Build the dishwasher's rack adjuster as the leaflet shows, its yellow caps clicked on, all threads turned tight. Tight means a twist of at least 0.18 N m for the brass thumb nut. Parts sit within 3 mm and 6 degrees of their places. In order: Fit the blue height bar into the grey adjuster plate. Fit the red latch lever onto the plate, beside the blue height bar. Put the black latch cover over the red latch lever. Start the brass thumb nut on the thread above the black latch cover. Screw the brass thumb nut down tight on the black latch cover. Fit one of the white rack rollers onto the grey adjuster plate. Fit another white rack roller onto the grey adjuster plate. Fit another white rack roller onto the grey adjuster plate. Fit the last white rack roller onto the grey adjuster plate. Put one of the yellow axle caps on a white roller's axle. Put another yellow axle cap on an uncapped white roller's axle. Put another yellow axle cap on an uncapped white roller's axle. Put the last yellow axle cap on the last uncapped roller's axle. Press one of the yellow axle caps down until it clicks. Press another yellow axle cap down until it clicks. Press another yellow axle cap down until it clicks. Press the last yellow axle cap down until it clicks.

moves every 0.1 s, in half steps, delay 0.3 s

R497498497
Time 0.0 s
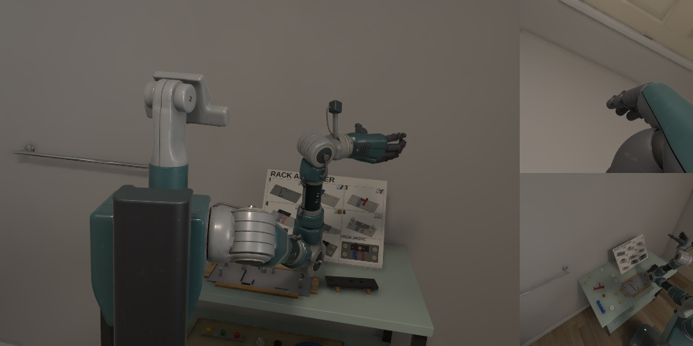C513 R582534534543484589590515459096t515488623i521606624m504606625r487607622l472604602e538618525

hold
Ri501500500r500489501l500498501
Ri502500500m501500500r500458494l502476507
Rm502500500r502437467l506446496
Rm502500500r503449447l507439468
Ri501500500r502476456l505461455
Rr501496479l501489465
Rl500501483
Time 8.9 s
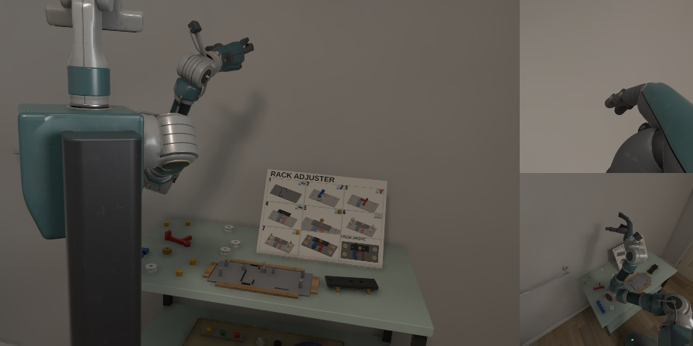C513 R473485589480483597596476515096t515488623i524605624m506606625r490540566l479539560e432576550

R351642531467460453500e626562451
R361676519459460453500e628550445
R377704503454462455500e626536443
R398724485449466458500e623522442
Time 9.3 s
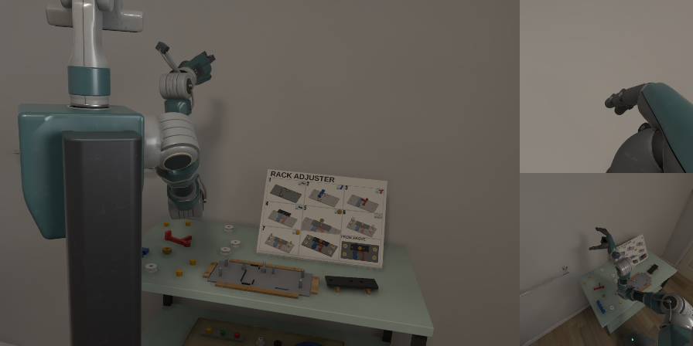C513 R443504598457508590577451541096t515488623i524605624m506606625r490540566l479539560e454593544

R423734464444470458500e616506444
R451732446444474460500e608494447
R477720431444478465500e599486451
R499702422446482467500e586480457
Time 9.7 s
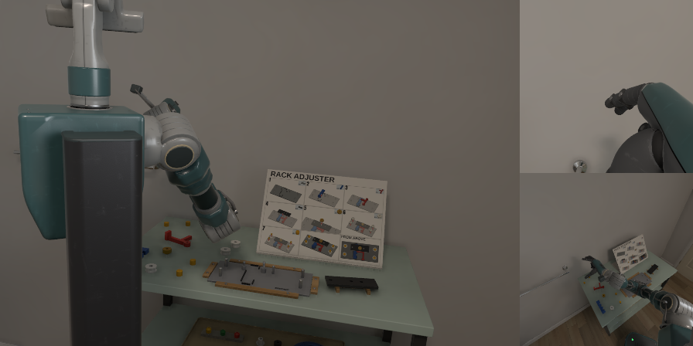C513 R417554596446556563543454578096t515488623i524605624m506606625r490540566l479539560e485601529

R513678416449486468500e573476465
R523650417456490473500e560474471
R527620425463494477500e549476478
R527588437472496482500e537478483
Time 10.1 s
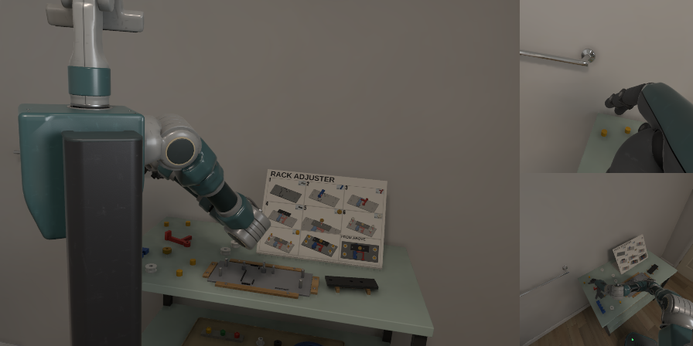C513 R415594582454583533525477594096t515488623i524605624m506606625r490540566l479539560e499599521

R520558454481498487500e527484490
R511532474490498492500
R504512489
R499500496498500499500
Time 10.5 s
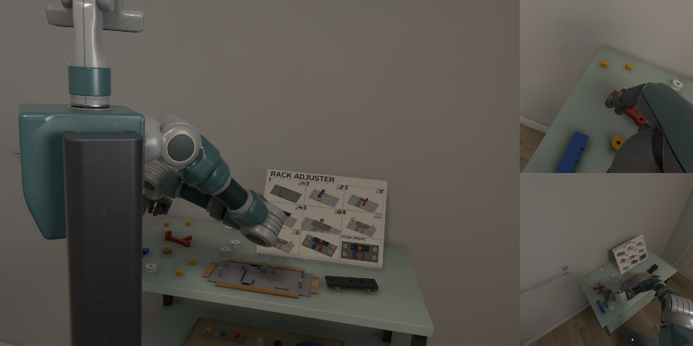C513 R421617566466594509519497598096t515488623i524605624m506606625r490540566l479539560e509595516

hold
hold
hold
hold
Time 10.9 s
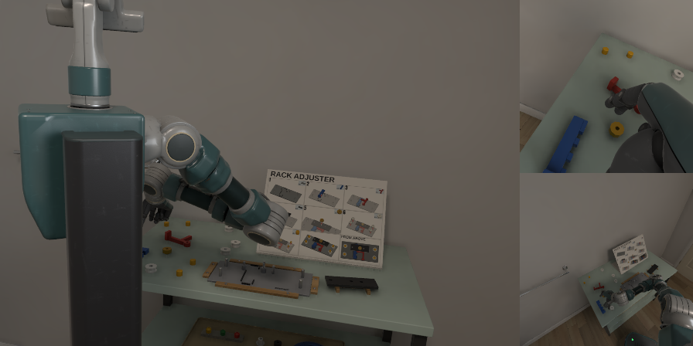C513 R422620564468595506519500598096t515488623i524605624m506606625r490540566l479539560e510594515

hold
R497498495
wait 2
R497502497i500498501
R490518491t500506501i500491501m500494500
R481536481500498500500t500511501i500486501m500488500
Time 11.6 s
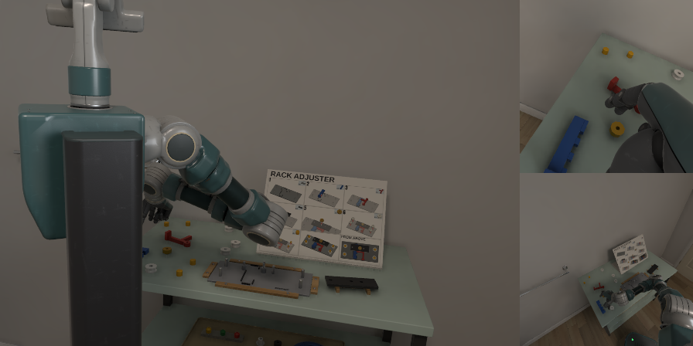C513 R422620564468595506519500598096t515488623i524605624m506606625r490540566l479539560e510594515

R473552474t500511501i500488500m500488500
R469560473t500512500i500490500m500488500
R473556474t500512500i500489500m500488500
R478544478502498501500t500512500i500489500m500488500
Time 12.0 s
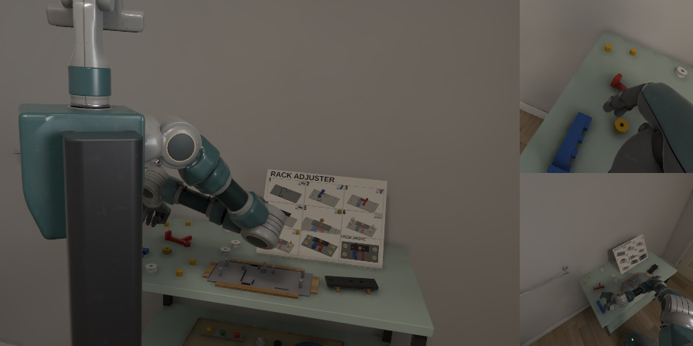C513 R420623563468595506519500598090t515494624i524596626m506600625r490540566l479539560e509596513

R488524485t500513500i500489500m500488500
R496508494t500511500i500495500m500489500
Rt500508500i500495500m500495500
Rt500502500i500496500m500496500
